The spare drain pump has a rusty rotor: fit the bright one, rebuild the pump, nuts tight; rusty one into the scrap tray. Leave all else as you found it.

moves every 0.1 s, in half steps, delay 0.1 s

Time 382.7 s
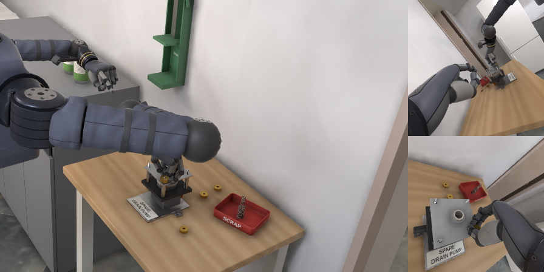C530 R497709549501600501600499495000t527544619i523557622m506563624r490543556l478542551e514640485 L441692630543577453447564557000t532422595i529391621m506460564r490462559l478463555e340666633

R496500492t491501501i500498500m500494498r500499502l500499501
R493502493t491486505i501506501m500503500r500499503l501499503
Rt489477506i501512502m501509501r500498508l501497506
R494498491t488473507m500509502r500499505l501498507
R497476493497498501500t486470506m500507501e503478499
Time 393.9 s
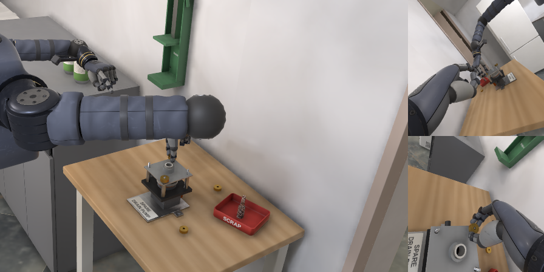C530 R500708576500600500495500600017t515531624i524562625m506564624r490543556l478542551e514624481 L440692630543577454448564557000t532422595i529391621m506460564r490462559l478463555e340666633

R502500501498564499500e504564488 Le499496502
R503500502498580499500
R503500502498594499500
R503500502501604498500
R503500502501608498500e486526580
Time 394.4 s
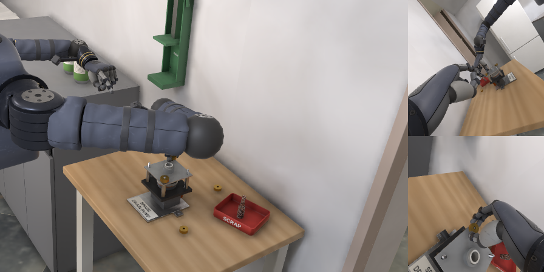C530 R500708576500600500562501579017t515531624i524562625m506564625r490543556l478542551e514638486 L440692630543577454448564557000t532422595i529391621m506460564r490462559l478463555e340665633

R503500502500610500500
R503500502498610499500
R504500501498610499500e466528591
R503500499499610502500e465508585
R501500498499612502500e464480584
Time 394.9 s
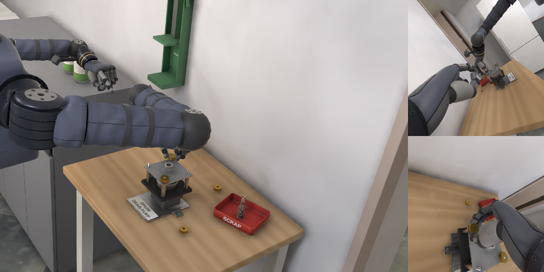C530 R500708576500600501600500498017t515530624i523561625m506563624r490543556l478542551e508644505 L440692630543577454448564557000t532422595i529391621m506460564r490462559l478463555e340665633

R501500498497612501500e463468579
R501500498497610501500e463472567
R501498498499584502500e474480545
R500500500500540500500
R500500500500510500500
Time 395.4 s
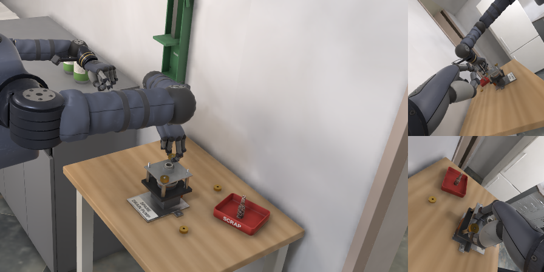C530 R500708576500600500552500415017t514531624i523562625m506563624r490543556l478542551e499638523 L440692630543577453448564557000t532422595i529391621m506460564r490462559l478463555e340666633

hold
hold
R499500497500488500500t502510497i499496498m500496498
R499498497500472500500t500499500i500499500m500499500
R501498498500442500500t499498500i500501500m500502500e514476483
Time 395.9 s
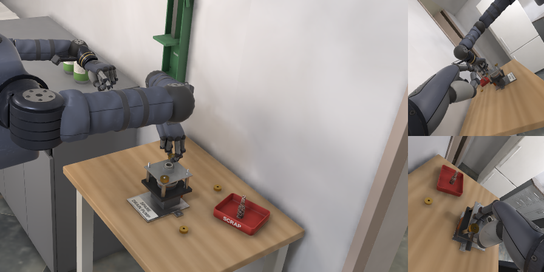C530 R500708576500600500556500417018t515530624i523562625m506564624r490543556l478542551e499637522 L440692630543577453448564557000t532422595i529391621m506460564r490462559l478463555e340666633

R500500500500412500500t499498500i500502500m500503500
R500500500500398500500t499498500i500504500m500504500e529464454
R498498499500396500500i500503500
R498498499500396500500m500501500e530464438
R501500498500398500500t500499500i500501500r500500503l500499501
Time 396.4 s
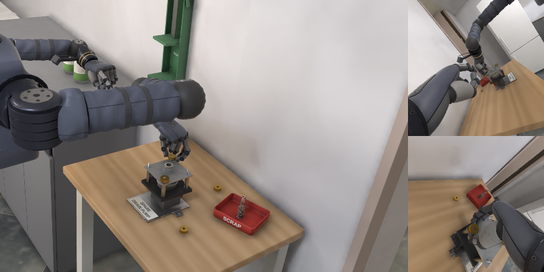C530 R500708576500600500599500489026t514527624i524566625m506568625r490543556l478542551e507628510 L440692630543577454448564557000t532422595i529391621m506460564r490462559l478463555e340665633

R501500498502398501500i500501500r500500504l501498505e528472420
R500500500502396501500i500501500
R500498500500396500500i500501500m500500501r500498505l500499503e520476419
R501498498500398500500m500501501r500498503l500500502
R501500498500402500500t501499500r500499502e505470450
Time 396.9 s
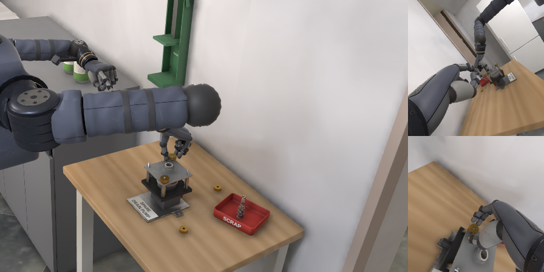C530 R500708576500600500571500570027t514526624i524567625m506568625r490542561l479540555e512623493 L441692630543577454448564557000t532422595i529391621m506460564r490462559l478463555e340666633

R500502500501408503500r500500502l500500502
R501498503501430503500e488444511
R504496505502458501500r500500502l500500502e483448527
R503498502502474501500
R500500500500478500500r500499501l501500502e481458535
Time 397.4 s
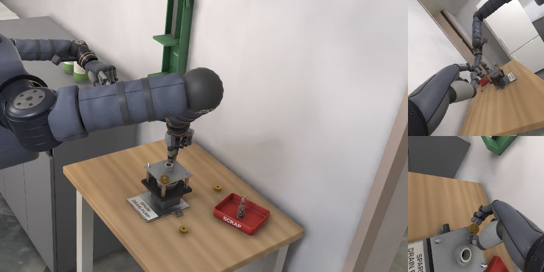C530 R500708576500600499507501600028t515525624i524568625m506568625r490541564l478540558e511611490 L441692630543577454448564557000t532422595i529391621m506460564r490462559l478463555e340666633

R503498502501478498500r500499501e488476521
R505498503501478498500e507516490
R502500501500476500500e522552464
R499502497500476500500
R502502497500474500500t500501500
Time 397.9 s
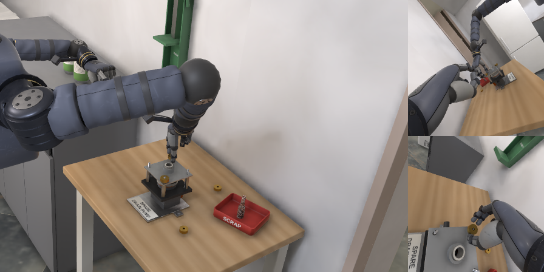C530 R500708577500600500483500599029t515525624i524568625m506568625r490540566l479540559e512614489 L440692630543577454448564557000t532422595i529391621m506460564r490462559l478463555e340666633

R501500498500458500500
R500500500500442500500
R501500498500434500500
R502500501500422500500e496550534
R499500502500406500500
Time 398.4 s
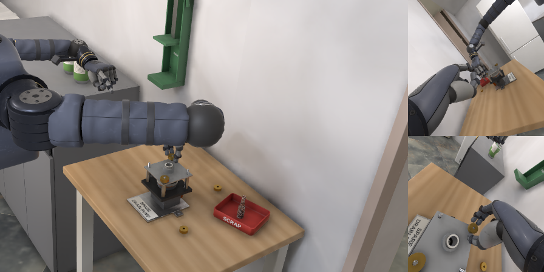C530 R500708576500600500445500583028t515526624i524568625m506568625r490540566l479540559e514631484 L440692630543577454448564557000t532422595i529391621m506460564r490462559l478463555e340666633

R497500501500396500500
R498502499500394500500e474520591
R500502500499396497500
R500498500499396497500
R500498500498394499500e450502597
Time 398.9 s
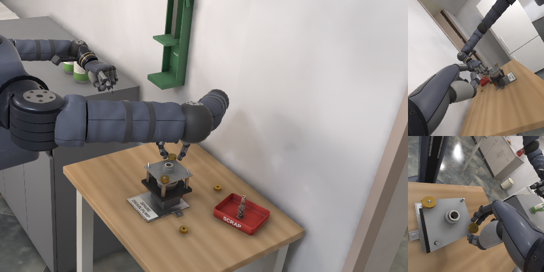C530 R500708576500600501400500505028t515526624i524568625m506568625r490540566l479540559e508639505 L441692630543577454447563557000t532422595i529391621m506460564r490462559l478463555e340666633

R500500500499394497500
R500500500498394496500e452488574
R501502498498396496500
R503498499499412497500
R504498498499432497500
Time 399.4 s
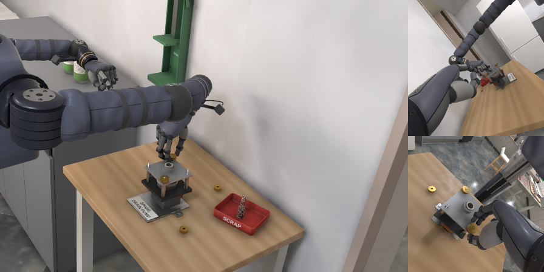C530 R500708576499600501441500419028t515526624i524568625m506568625r490540566l479540559e496639526 L440692630543577454448564557000t532422595i529391621m506460564r490462559l478463555e340665633

R504500498499442497500e492482512
R501502498499448497500e499500502
R500500500499468497500e503518495
R500500500500490500500
hold
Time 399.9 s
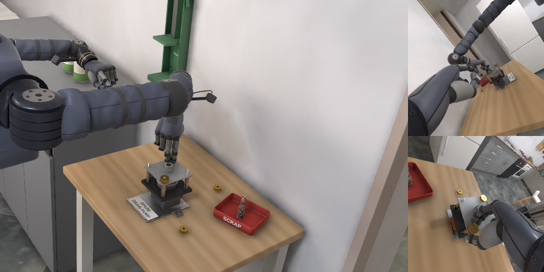C530 R500708576500600500488500401028t515526624i524568625m506568625r490540566l479540559e495639528 L440692630543577453448564557000t532422595i529391621m506460564r490462559l478463555e340666633

hold
R500500500500502500500t500504500i500497500m500495500
R500500500500506500500t500505500i500496500
R500500500500510500500t500505500i500496500m500494500
R500500500500520500500t500504500i500496500m500499500
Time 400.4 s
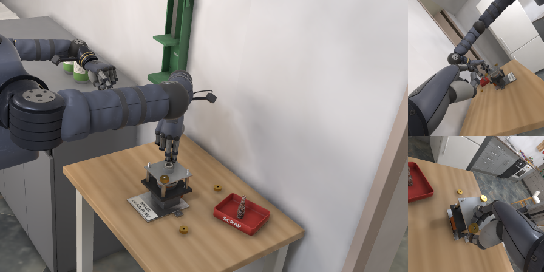C530 R500708576500600500486500401021t515529625i524565625m506565626r490540566l479540559e495639528 L440692630543577454448564557000t532422595i529391621m506460564r490462559l478463555e340666633

R500500500500554500500t500507498i500498499m500496498l500500499
R500500500500586500500t501515495i499495498m500492496r500500497l500500497
R501500498500602500500t502517494i499493497m499490495e521514466
R501498498500604500500t502513496i499495499m499492497r500500497
R498498499500604500500t502513496i499494499m500491497r500500497l501501498
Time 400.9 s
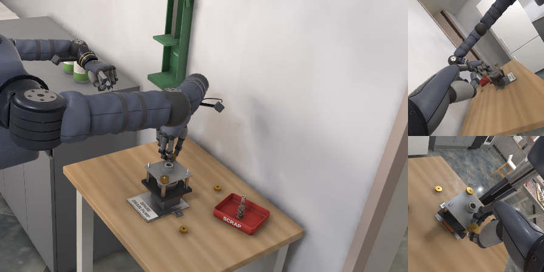C530 R500708576500600500434500425018t515531624i524563625m506564625r490540563l479540557e497643524 L441692630543577454448564557000t532422595i529391621m506460564r490462559l478463555e340666633

R498498499502604501500t502515495i498493498m500490496l501501498e547506418
R498498499502604501500t502517494i498492497m500490496r500500497l501501498
R500498500500604500500t502519494r500500497l500500498
R500498500500606500500l500500498e535496396
R500498500503606499500r500501497l500500498
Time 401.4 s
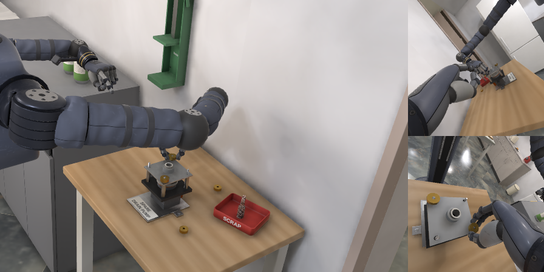C530 R500708576500600499403501524017t516531624i524563625m506564625r490540559l479541554e511644497 L441692630543577454448564557000t532422595i529391621m506460564r490462559l478463555e340666633

R500498500503604499500e521480410
R499498502502600501500e514462427
R501498503502584501500r499501499l500501499
R501498503502568501500e505454472
R501498503500560500500
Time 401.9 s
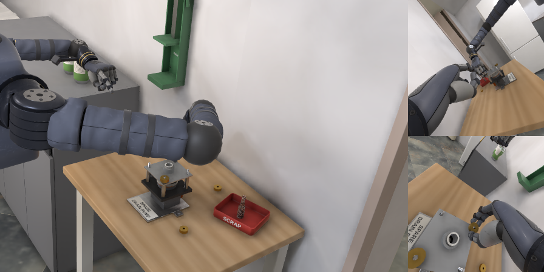C530 R500708576500600500457501590017t516532624i524563625m506563625r490541557l479541552e514635480 L440692630543577454448564557000t532422595i529391621m506460564r490462559l478463555e340665633

R501498503500556500500r500502499
R499498502502556501500e501490491
R499498502502556501500
R501498503500556500500
R501498503500562500500
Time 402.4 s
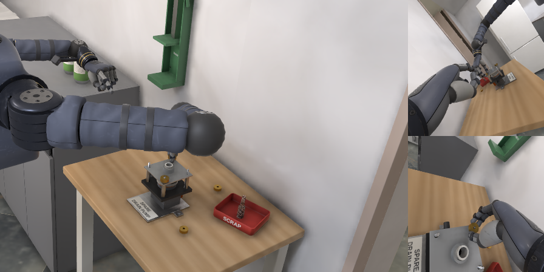C530 R500708576500600500508500600017t516531624i524563624m506563625r490543556l478542551e514632478 L441692630543577454447564557000t532422595i529391621m506460564r490462559l478463555e340666633

R501498503500576500500
R501498503500588500500e497528537
R501498503500596500500
R502498504500602500500
R502498504498606499500e481524587
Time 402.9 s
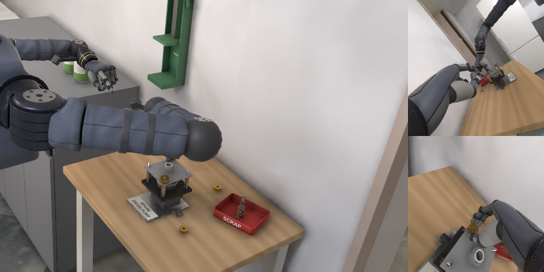C530 R500708576499600500576500565017t515531624i524563624m506563625r490543556l478542551e513641489 L441692630543577454448563557000t532422595i529391621m506460564r490462559l478463555e340666633

R503498502498608499500
R503498502498608499500e469528588
R502498501497606501500e466508588
R502498501497606501500e466476584
R503498499497606501500e465464578
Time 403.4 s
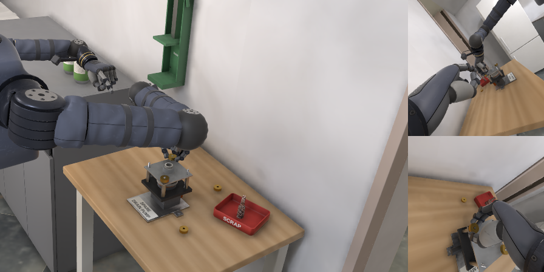C530 R500708576499600501596501472017t514531624i523562624m506563625r490543556l478542551e505643512 L440692630543577454448564557000t532422595i529391621m506460564r490462559l478463555e340666633

R501498498497606501500e465470568
R501498498497596501500e467474558
R501498498497558501500
R501496498
R501496498499504502500
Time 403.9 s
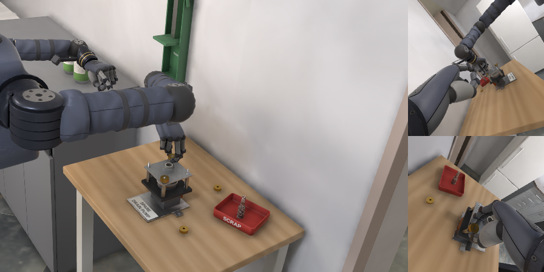C530 R500708576501600500553500415017t514531624i523563624m506564625r490543556l478542551e499638523 L440692630543577454448564557000t532422595i529391621m506460564r490462559l478463555e340666633

hold
R501498498500498500500t503514496i499495499m500493497
R501498498500488500500t501504499i500499500m500498499
R501498498499472502500t500499500i500501500m500501500e505484496
R501500498499440502500t500498500i500502500m500502500
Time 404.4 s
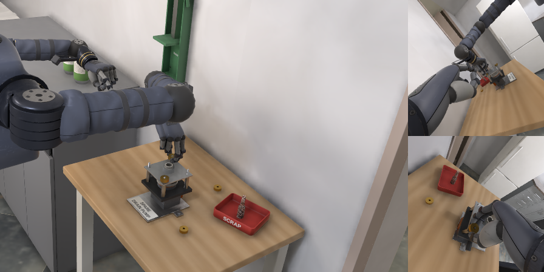C530 R500708576501600501555500416018t514531624i523563625m506564625r490543556l478542551e499638523 L440692630543577454448564557000t532422595i529391621m506460564r490462559l478463555e340666633

R501500498500410500500t500497500i500503500m500503500
R499500497500398500500m500503500e527462453
R499498497500396500500i500500499
R498500499500396500500i500499500
R498500499500396500500i500499500e529468430
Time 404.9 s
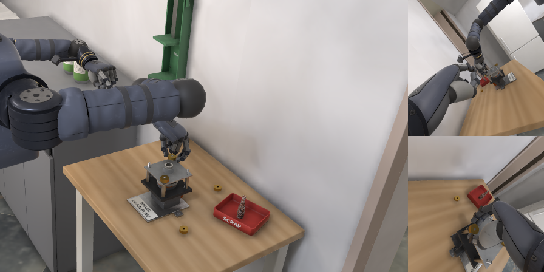C530 R500708576500600500598500481026t515527624i524566625m506568625r490543556l478542551e505629513 L440692630543577453448564557000t532422595i529391621m506460564r490462559l478463555e340665633

R498500499500396500500t499500500
R501500498500398500500e524476419
R501500498500398500500t500499500i500501500r500499502l500499501
R501498498500398500500i500502501r500498504e513476429
R500500500501400503500r500499503l500498505e504466452
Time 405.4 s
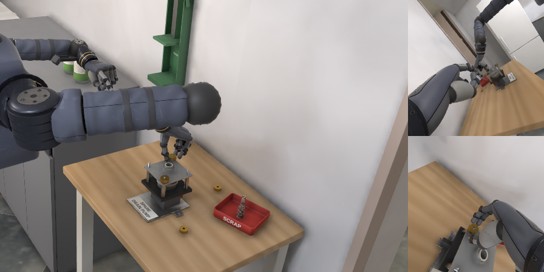C530 R500708576501600499570500571026t514526624i524565625m506568625r490543556l478541551e512622493 L440692630543577454448564557000t532422595i529391621m506460564r490462559l478463555e340665633

R500500500501408503500r500498506e492448490
R503498502502434501500t501500500i500501500r500499505
R502496504502462501500r500499505l501500502
R501498503502476501500r500500502l501500502
R500500500500478500500r500500502e482464534
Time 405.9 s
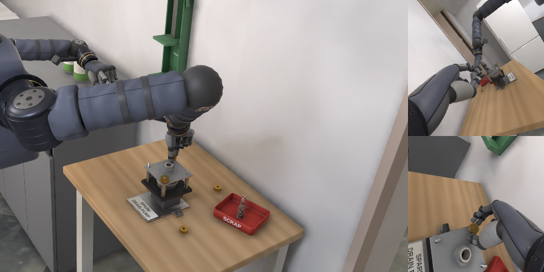C530 R500708576500600500504500600028t515525625i524568625m506568625r490540564l478539557e509608492 L440692630543577454448564557000t532422595i529391621m506460564r490462559l478463555e340665633

R504500501501478498500l500500502e488480521
R506498502501480498500e505510493
R502500501500478500500e520542468
R498500499499476502500
R499500497500476500500
